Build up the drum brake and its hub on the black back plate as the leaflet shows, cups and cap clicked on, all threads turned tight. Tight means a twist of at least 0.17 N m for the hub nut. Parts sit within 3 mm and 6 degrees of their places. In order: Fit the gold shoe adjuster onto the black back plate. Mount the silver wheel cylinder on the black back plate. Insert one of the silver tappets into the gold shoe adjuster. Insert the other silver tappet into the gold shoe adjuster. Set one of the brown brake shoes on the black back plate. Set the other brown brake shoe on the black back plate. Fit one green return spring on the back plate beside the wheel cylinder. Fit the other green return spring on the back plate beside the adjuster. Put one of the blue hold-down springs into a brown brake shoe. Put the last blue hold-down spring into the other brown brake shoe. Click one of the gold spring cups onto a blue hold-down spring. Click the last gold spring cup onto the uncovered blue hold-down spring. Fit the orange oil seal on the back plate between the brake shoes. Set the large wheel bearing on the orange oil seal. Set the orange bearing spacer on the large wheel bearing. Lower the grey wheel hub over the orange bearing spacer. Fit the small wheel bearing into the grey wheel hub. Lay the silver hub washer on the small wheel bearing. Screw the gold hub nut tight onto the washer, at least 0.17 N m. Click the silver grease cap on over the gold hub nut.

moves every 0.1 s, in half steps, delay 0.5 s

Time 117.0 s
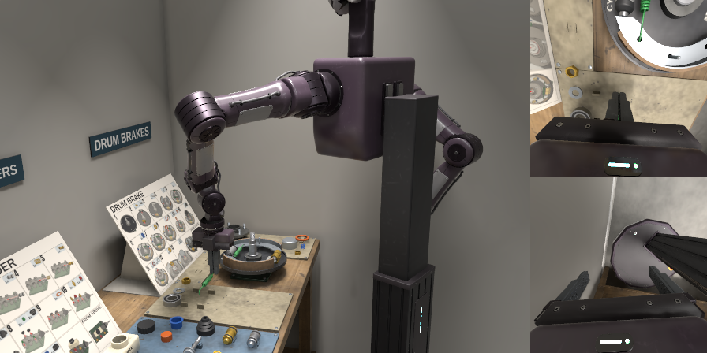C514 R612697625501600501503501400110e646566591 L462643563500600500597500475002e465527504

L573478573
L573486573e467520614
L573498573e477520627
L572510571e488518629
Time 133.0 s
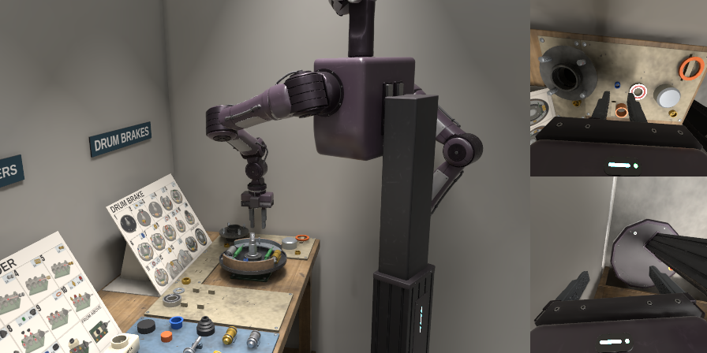C514 R612697625501600501503501400110e646566590 L491647653500600500597500475031e467542592

hold
hold
L500498496
L499498494
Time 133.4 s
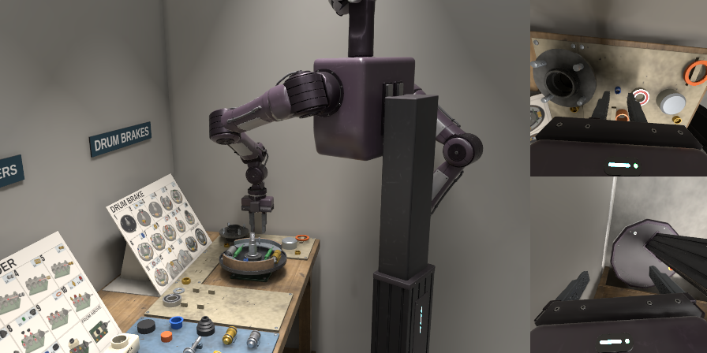C514 R612697625501600501503501400110e646566590 L491651654500600500597500475031e470545593

hold
hold
L501500497
hold
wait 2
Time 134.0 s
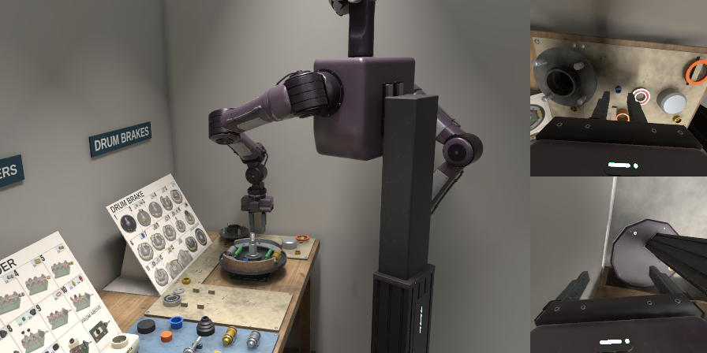C514 R612697625501600501503501400110e646566590 L491651654500600500597500475031e469545593

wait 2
L502514499
L502530499
L502534499
L501530497
L499522498
L499514498
hold
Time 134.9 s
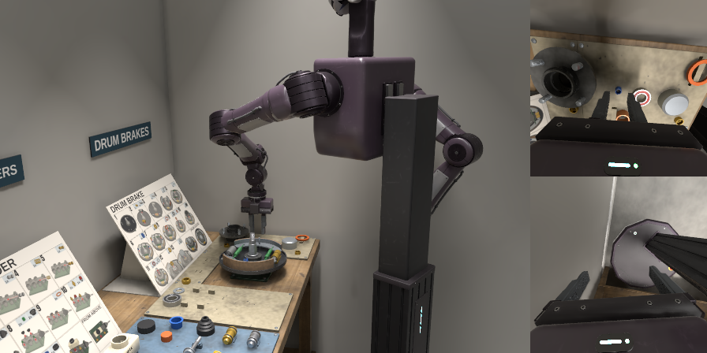C514 R612697625501600501503501400110e646566590 L491653654500600500597500475031e470546593

hold
L502498499501500502469
hold
hold
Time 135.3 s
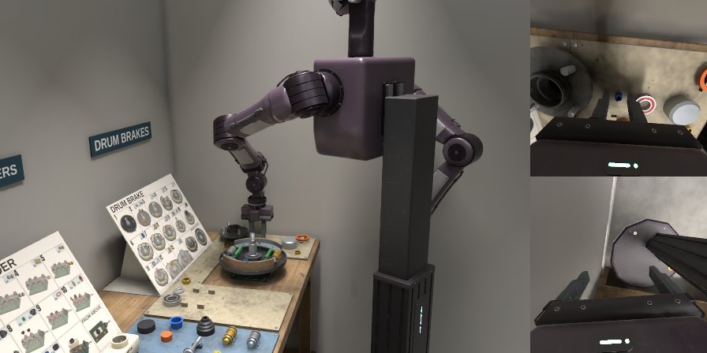C514 R612697625501600501503501400110e646566590 L491659654500600500597500475031e473549594

hold
hold
hold
hold
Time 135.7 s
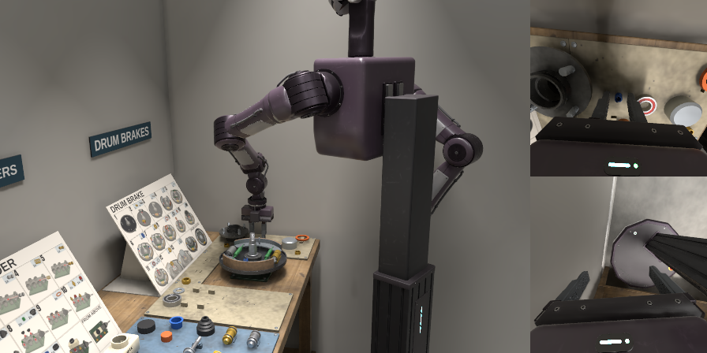C514 R612697625501600501503501400110e646566590 L491660654499600500597501475031e473550594

hold
L501480497
L501458494e482474494
L500436481e469460484
L502424461
L502428438
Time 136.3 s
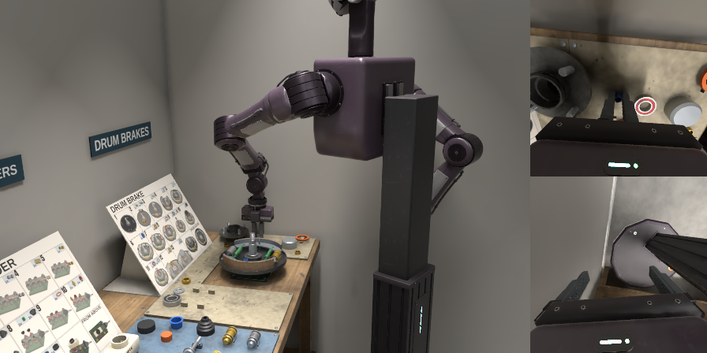C514 R612697625501600501503501400110e646566590 L491660654500600500597501475013e473550594

L505442420
L505454408
L505464405
L507476404
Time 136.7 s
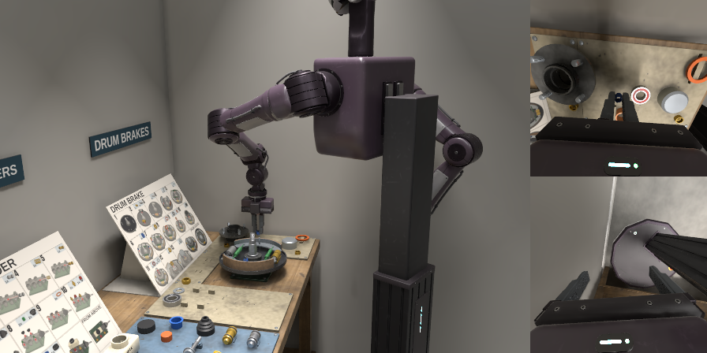C514 R612697625501600501503501400110e646566591 L491647650499600501597501475013e466542590

L506486410e478486434
L504498430e486490450
L503508451
L503512475
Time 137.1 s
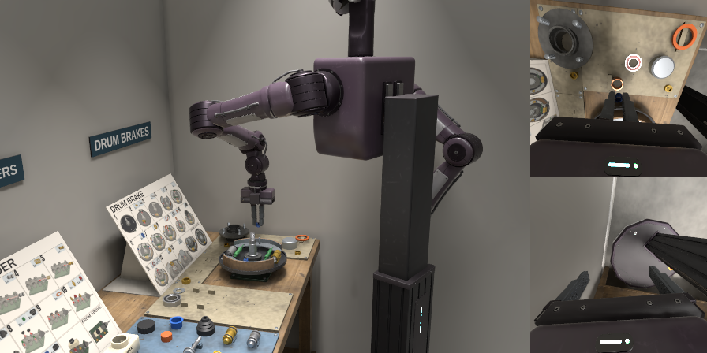C514 R612697625501600501503501400110e646566591 L492636631499600501597501475013e456537574

L504512491
hold
hold
hold
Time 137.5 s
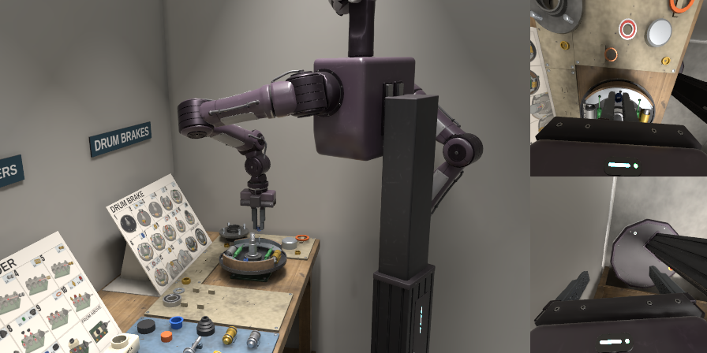C514 R612697625501600501503501400110e646566590 L492635615499600501597501475013e453535561

hold
hold
hold
L501500502
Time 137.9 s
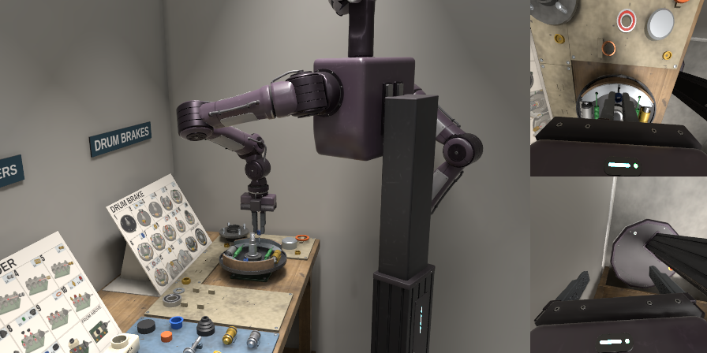C514 R612697625501600501503501400110e646566590 L492637614500600500597501475013e453536561

hold
hold
hold
hold
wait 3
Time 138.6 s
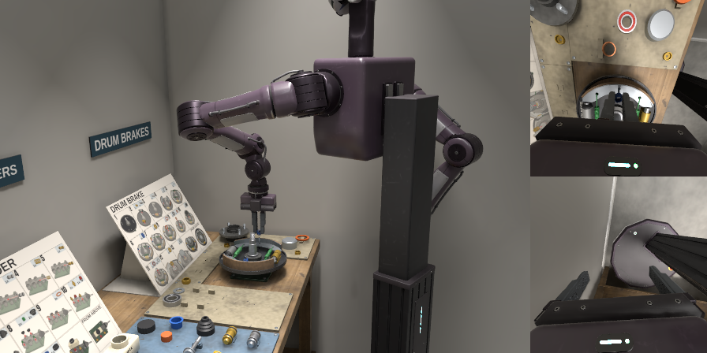C514 R612697625501600501503501400110e646566590 L492637615500600501597501475013e453536561

hold
L503506498499500498500
L503516498
L503520498
L502520499
L502522499
L502524499
L502518499
L502510499
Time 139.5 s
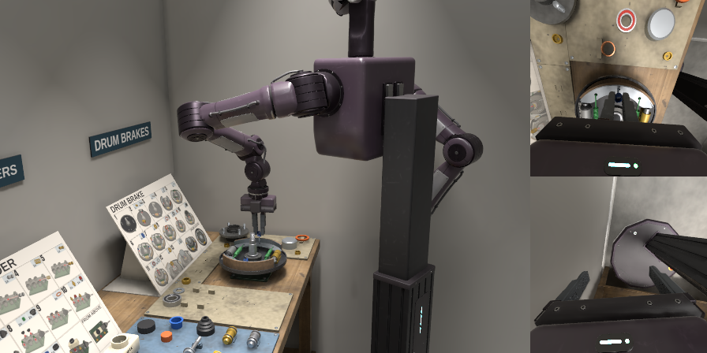C514 R612697625501600501503501400110e646566590 L493639614500600500597500475013e453537561

hold
hold
L502502499500500500510
L502502499500500500506
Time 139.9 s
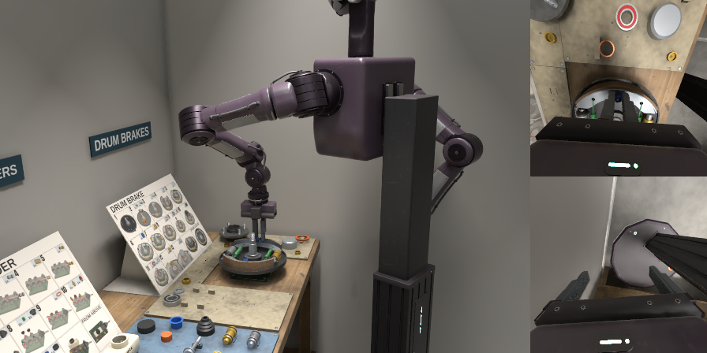C514 R612697625501600501503501400110e646566590 L493645614500600500597500475013e454541562

hold
hold
hold
hold
hold
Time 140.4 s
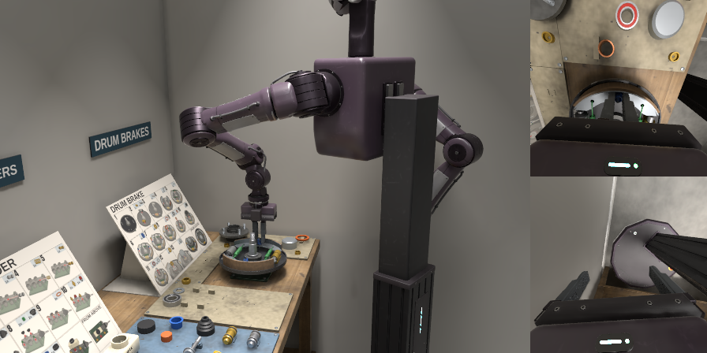C514 R612697625501600501503501400110e646566590 L493645614500600500597500474013e454541562

hold
L502480499
L502460499500500500508
L511452503
L529456508498500501516e500484523
L555478518e510498550
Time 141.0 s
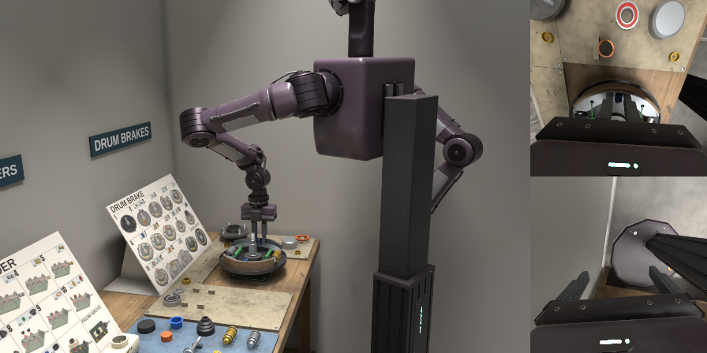C514 R612697625501600501503501400110e646566590 L493646614500600500597500475019e454541562

L578502527e520518567
L589520530e534532578
L592528531
L585538528
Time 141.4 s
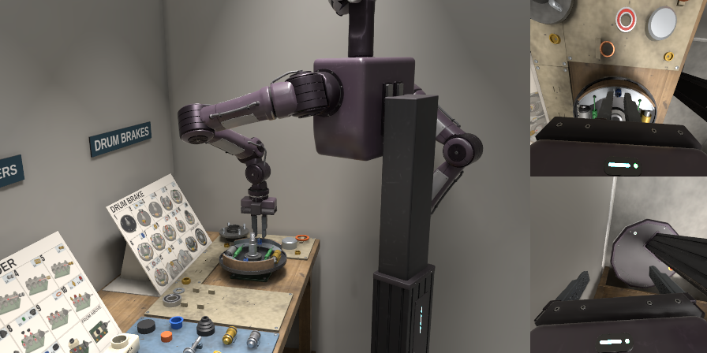C514 R612697625501600501503501400110e646566590 L493639615500600500597500475026e453538561

L573546523
L549544515
L525538506
L510526501
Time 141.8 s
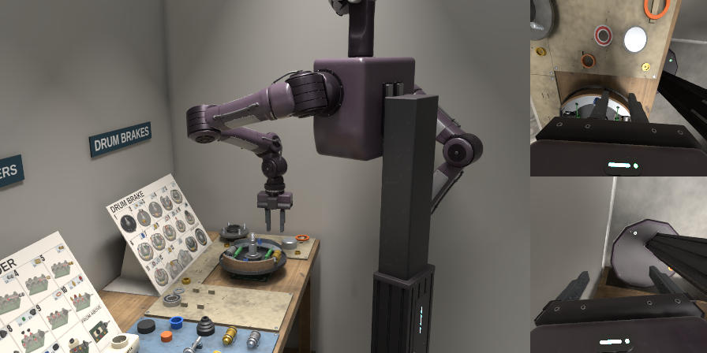C514 R612697625501600501503501400110e646566591 L509638620500600499597500475035e458541575

L501516497
L501506497
hold
hold
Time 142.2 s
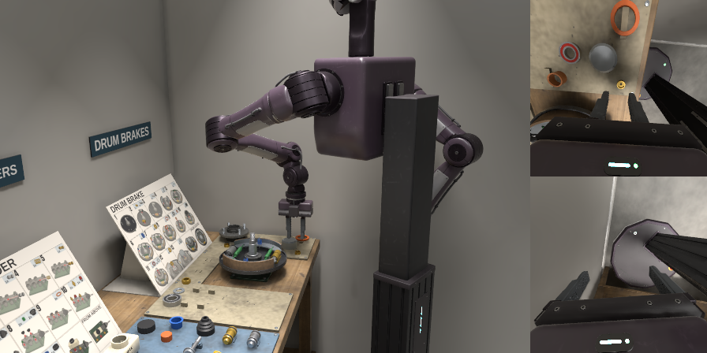C514 R612697625501600501503501400110e646566591 L524647626500600499597500475035e468550588

hold
L499500498
hold
hold
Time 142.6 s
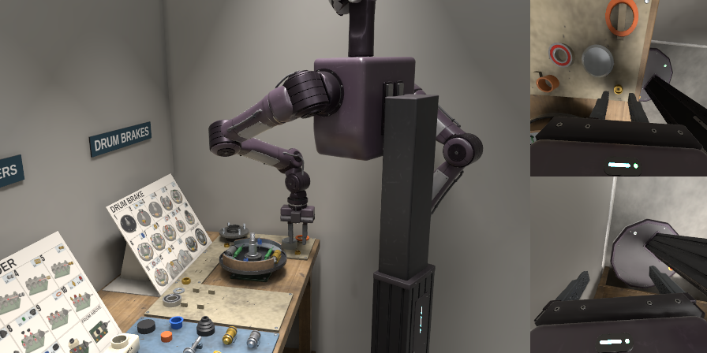C514 R612697625501600501503501400110e646566591 L525652626500600499597500475035e470553588

hold
hold
hold
hold
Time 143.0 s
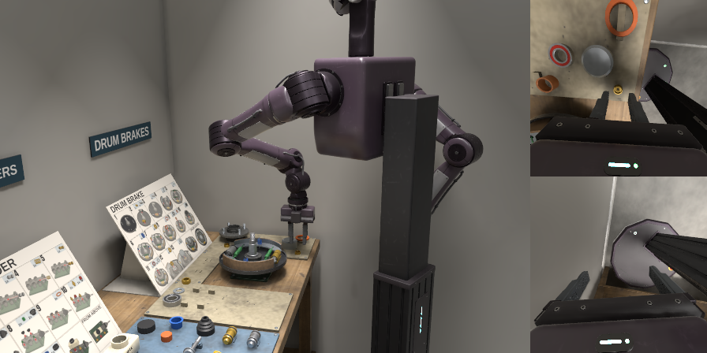C514 R612697625501600501503501400110e646566591 L525652626500600499597500475035e470553588

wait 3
L501514497502500499500
L501530497
L499536498503500501500
L499530498
L501522497e505504504
L502512499
L500504500
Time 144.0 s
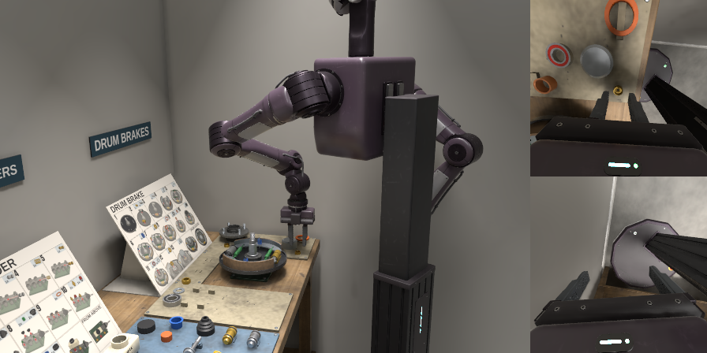C514 R612697625501600501503501400110e646566591 L525655626500600500597500475035e470554587

hold
hold
L501500497500500500465
hold
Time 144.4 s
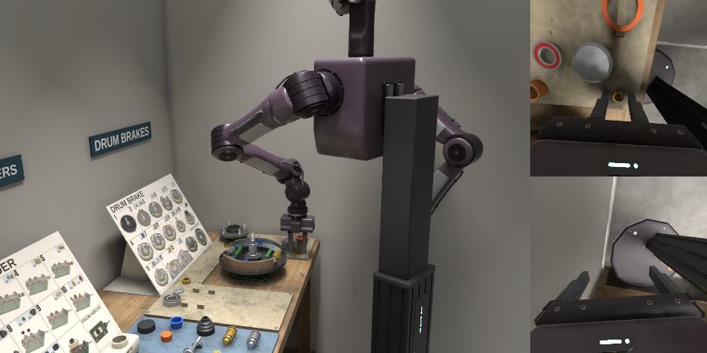C514 R612697625501600501503501400110e646566591 L525660626500600501597500474035e471556587

hold
hold
hold
hold
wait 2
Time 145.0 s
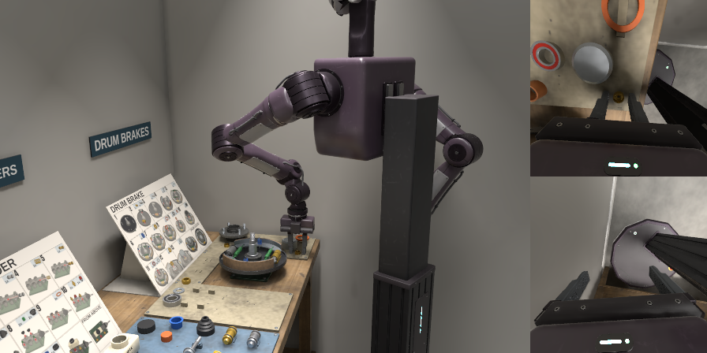C514 R612697625501600501503501400110e646566591 L525661626500600500597500474029e472556587

L501480497
L498460497
L488440496
L475426490
L455428481
L438440475e454450456
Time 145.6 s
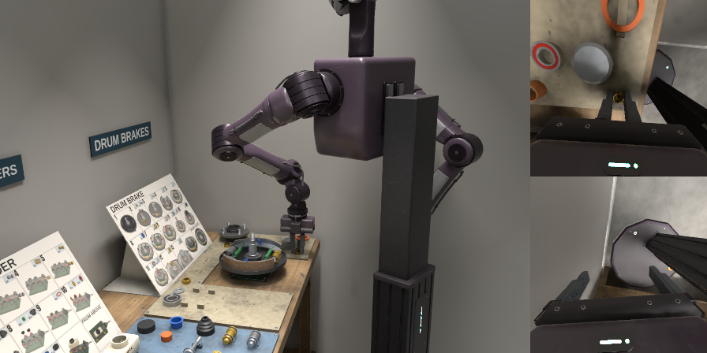C514 R612697625501600501503501400110e646566591 L525660626500600500597500474019e472556587

L426452471e454448444
L419462468
L420474469
L426484471
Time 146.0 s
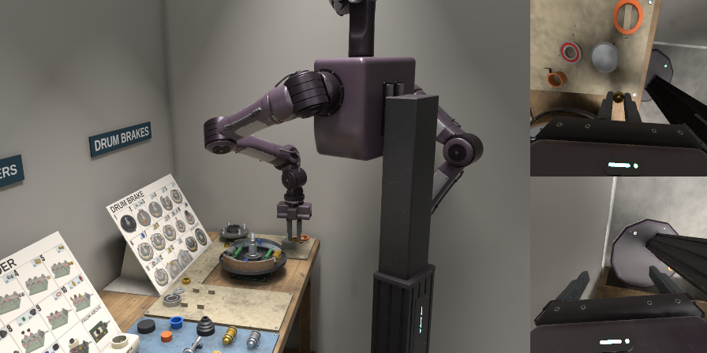C514 R612697625501600501503501400110e646566591 L521646625500600501597500474019e466550585

L441496477
L463508485
L482512494
L496510498
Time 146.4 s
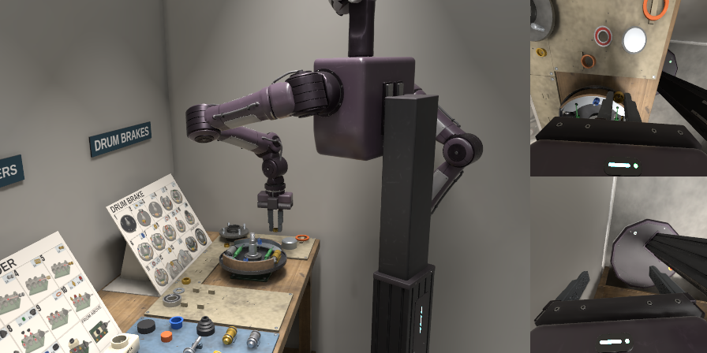C514 R612697625501600501503501400110e646566591 L504636618500600501597500474019e456540572

L502506499
hold
hold
hold
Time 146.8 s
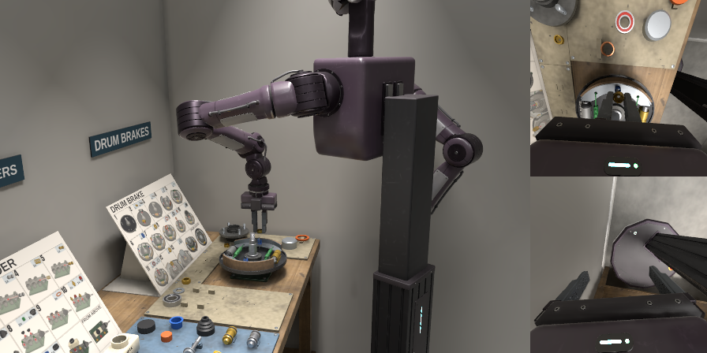C514 R612697625501600501503501400110e646566591 L492636614500600501597500474019e453536561

hold
hold
L503498501
hold
hold
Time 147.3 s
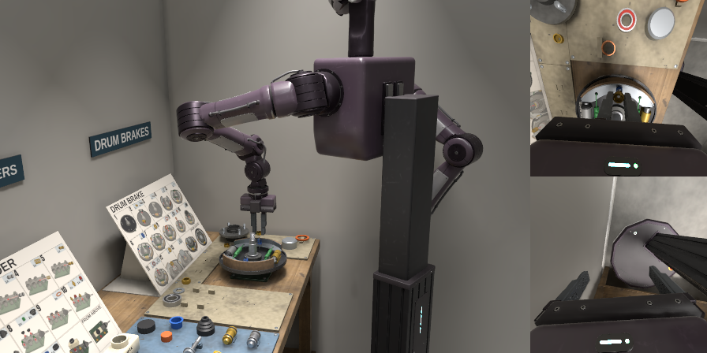C514 R612697625501600501503501400110e646566591 L492638614500600501597500474019e453537560

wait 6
L502508499
L502514499
L502516499
L500514500
L502512499
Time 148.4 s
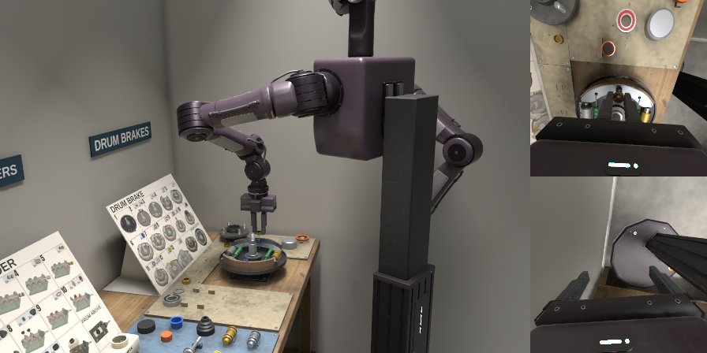C514 R612697625501600501503501400110e646566591 L492637614500600501597500474019e453537560

L502508499
hold
L502502499
hold
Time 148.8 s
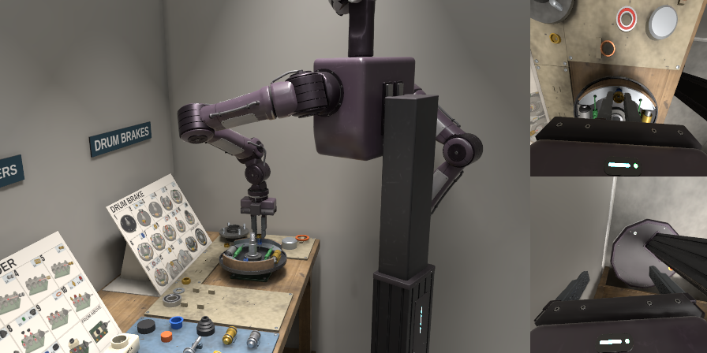C514 R612697625501600501503501400110e646566591 L492641614500600500597500474019e453538561

hold
L502502499499500498510
L502502499499500498506
hold
hold
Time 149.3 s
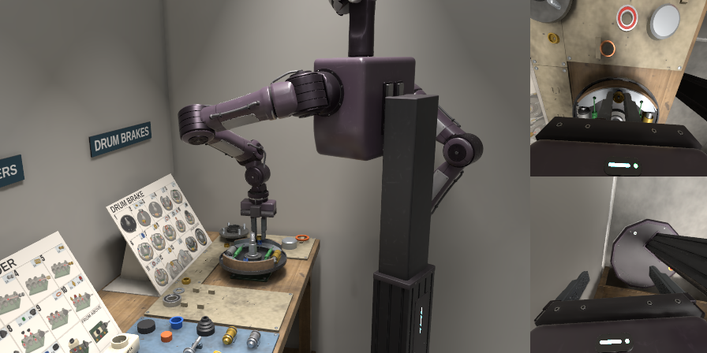C514 R612697625501600501503501400110e646566591 L492642614500600501597500474019e453539561

hold
hold
hold
hold
hold
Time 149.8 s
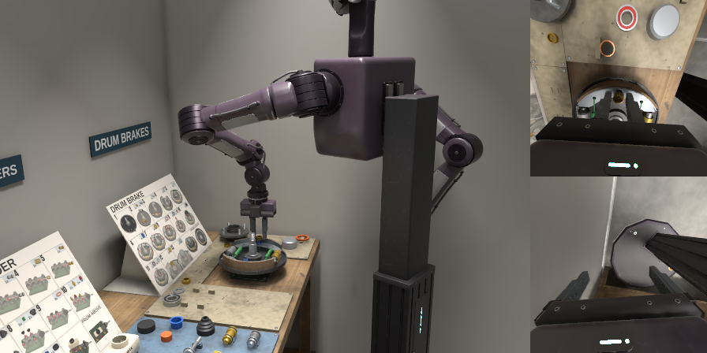C514 R612697625501600501503501400110e646566591 L492642614501600500597499474029e454539561

hold
L502486499
L502476499498500501483
L502482499
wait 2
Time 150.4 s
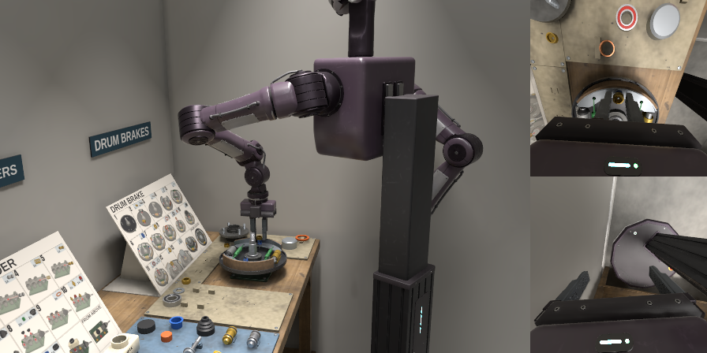C514 R612697625501600501503501400110e646566591 L492642614501600500597499474025e454539561

hold
hold
L502500499
L502508499
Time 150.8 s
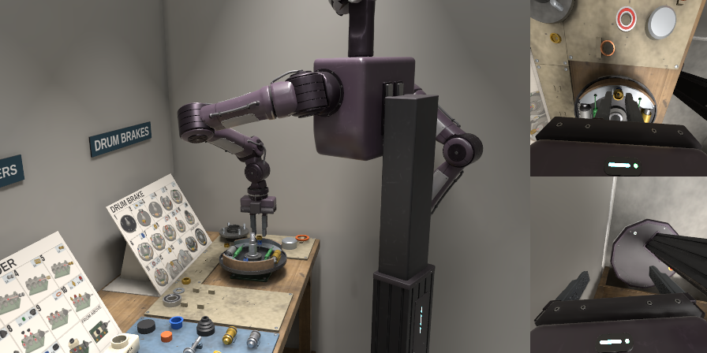C514 R612697625501600501503501400110e646566591 L492639614500600499597499474017e453538561

L502516499e500502504
L502520499
L502526499
L502532499500500500500
L502536499
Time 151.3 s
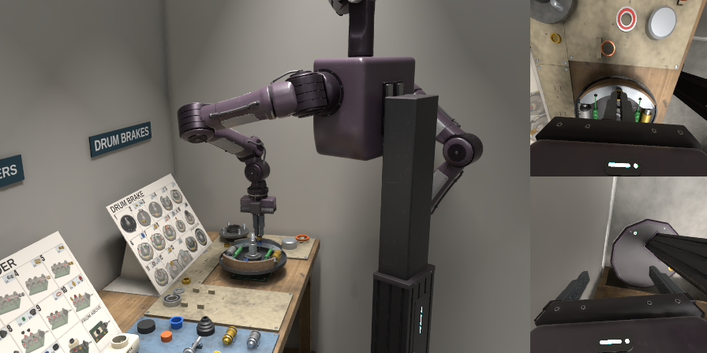C514 R612697625501600501503501400110e646566591 L492640614500600499597499474006e453538561

hold
L502538499
hold
hold
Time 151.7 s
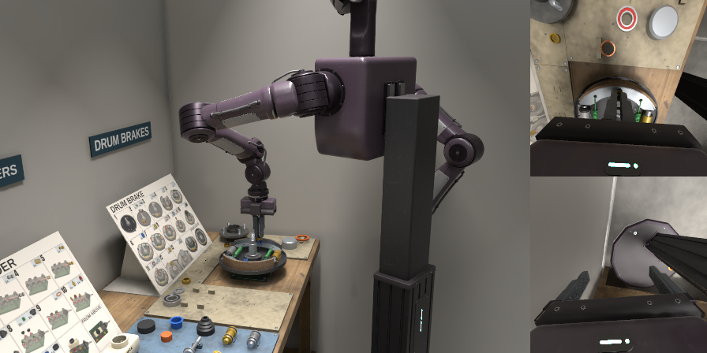C514 R612697625500600501503501400110e646566591 L492640614500600500597500474006e453538562

L502522499
L502504499499500498508
L499484503
L490464511502500499524
L471468529
L454486547500500500511e501482525
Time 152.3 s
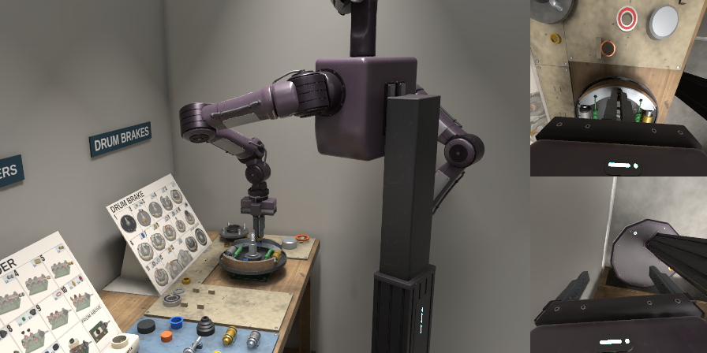C514 R612697624500600501503501400110e646566591 L492640614499600500597500474006e453538562

L441504564e506488541
L435516570
L434524569
L438528566
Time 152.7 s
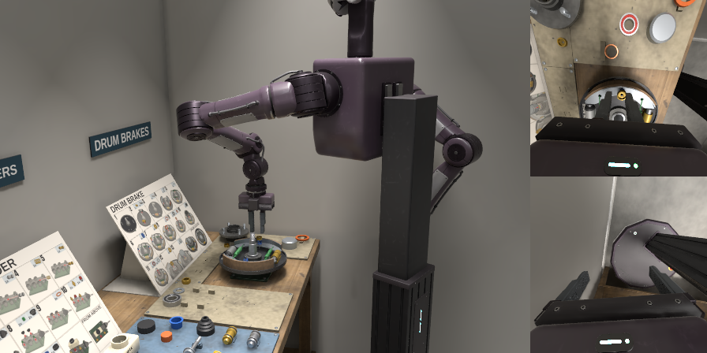C514 R612697625501600501503501400110e646566590 L489636618500600500597500474030e453536562

L443536561
L450542552
L465542535
L481538519
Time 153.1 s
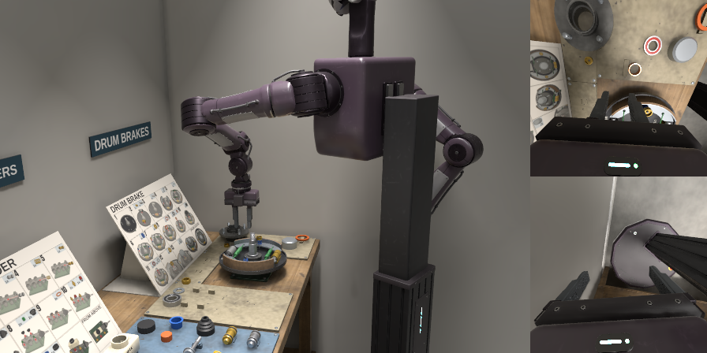C514 R612697625501600501503501400110e646566590 L476638631501600499597499474035e454534569

L493526507
L499516498
hold
hold
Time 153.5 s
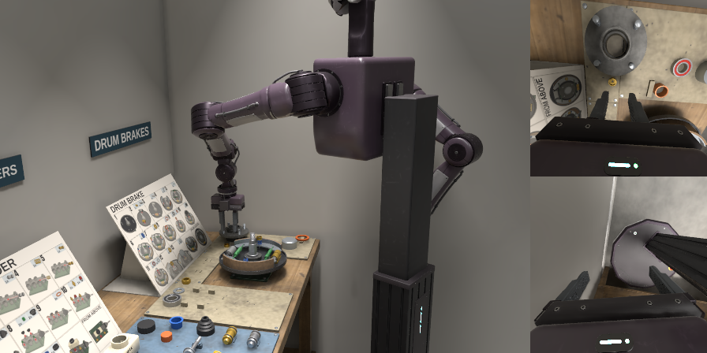C514 R612697625501600501503501400110e646566590 L464646644501600499597499474035e459539580

L500498500
hold
hold
hold
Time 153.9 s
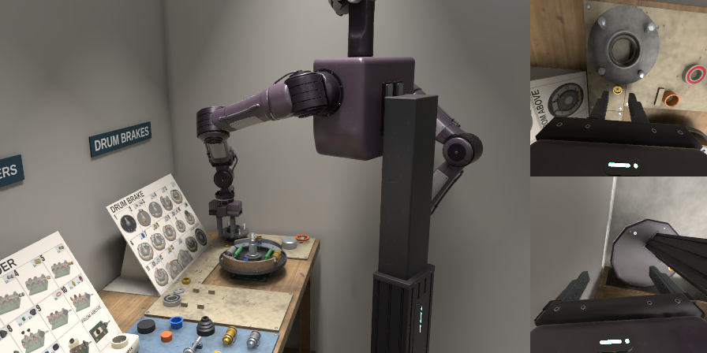C514 R612697625501600501503501400110e646566590 L463652646501600500597499474035e462542583

hold
hold
hold
L501516497
L499530498501500502500
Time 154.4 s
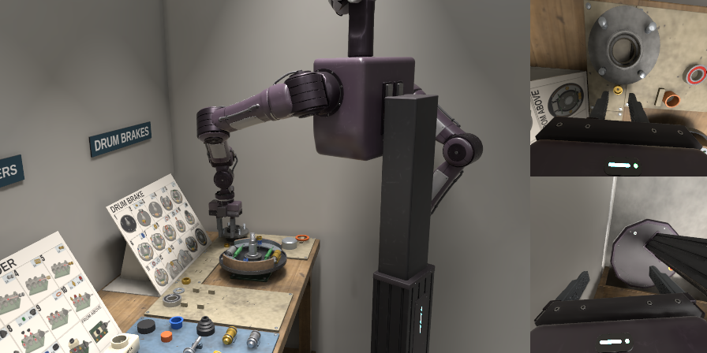C514 R612697625501600501503501400110e646566590 L463652646500600500597499474035e462543584

L501534497e513514513
L502530499
L502522499
L501512497
L501504497
L502500499
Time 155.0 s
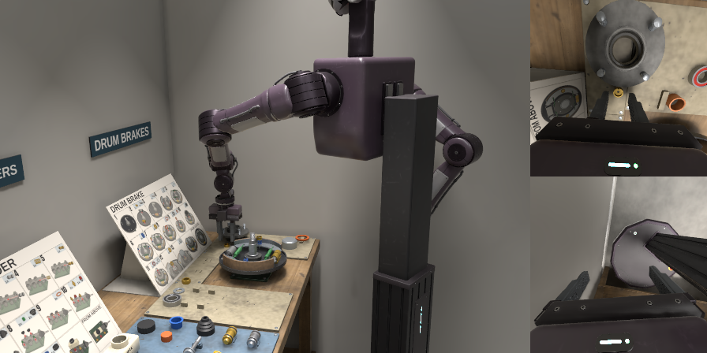C514 R612697625501600501503501400110e646566590 L462656646500600500597500474035e463544584

hold
L502500499500500500465
hold
hold
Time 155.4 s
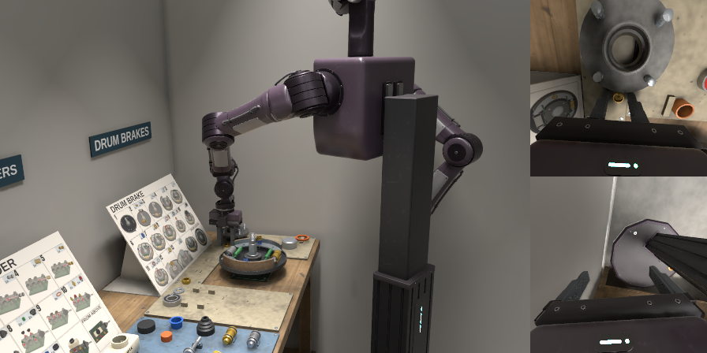C514 R612697625501600501503501400110e646566591 L462661646500600500597500474035e465547586

hold
hold
hold
hold
hold
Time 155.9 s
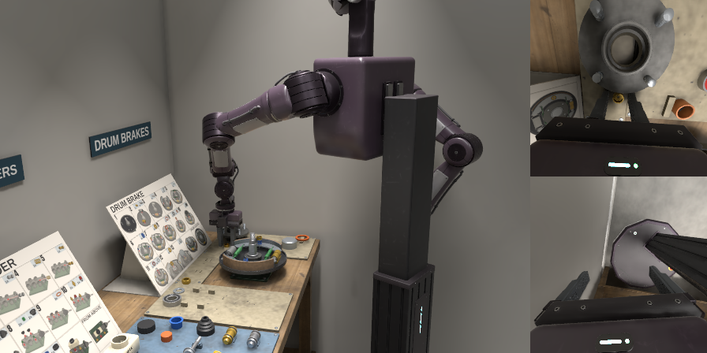C514 R612697625501600501503501400110e646566591 L462661646500600500597500474031e466547586

L501478497
L503454493
L508434474
L514426454
L519430432
L524440417e464460421
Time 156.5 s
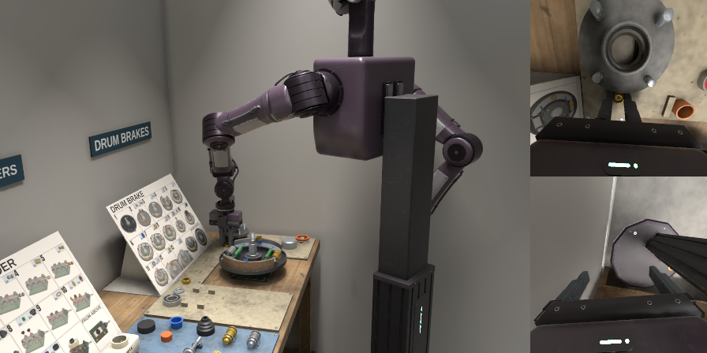C514 R612697625501600501503501400110e646566591 L462660646500600500597500474019e466547586

L526450412e472464423
L529456410
L530462407
L529466405
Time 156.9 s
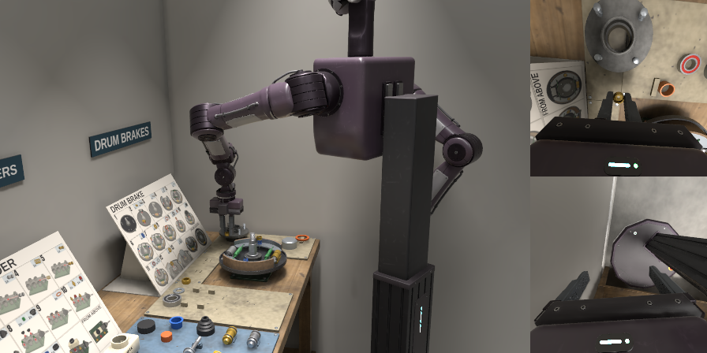C514 R612697625501600501503501400110e646566591 L464646639499600501597501474019e458540577

L529472402
L531476401
L531480401
L529488402e520484410
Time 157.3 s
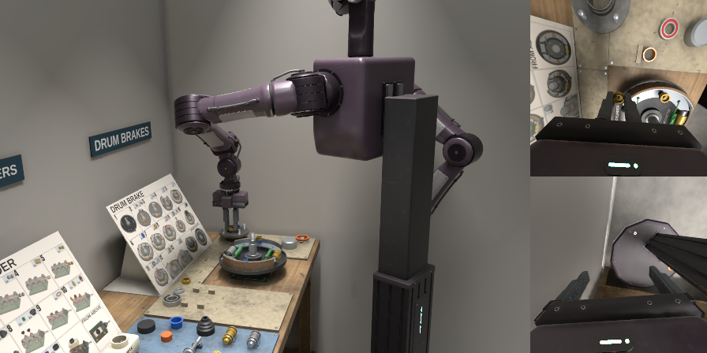C514 R612697625501600501503501400110e646566590 L470634617499600501597501474019e451531554

L530504404
L528520415
L520534441
L510540470
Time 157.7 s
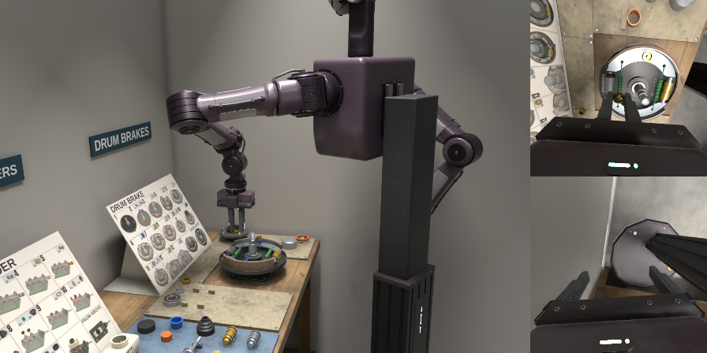C514 R612697625501600501503501400110e646566591 L476629597500600501597501474019e451528538

L505534492
L503520501
L501508502
hold
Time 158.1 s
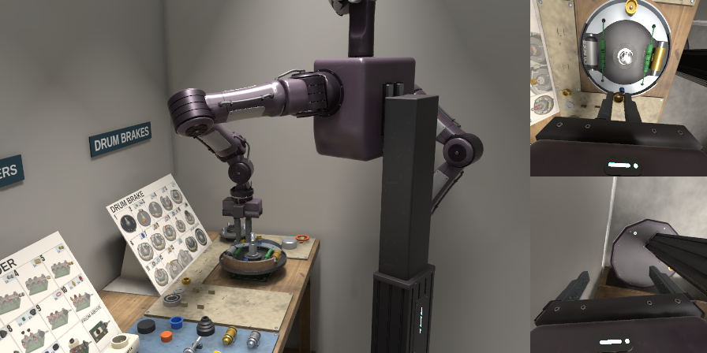C514 R612697625501600501503501400110e646566590 L481631577500600500597500474019e457527518

hold
hold
L503498501
hold
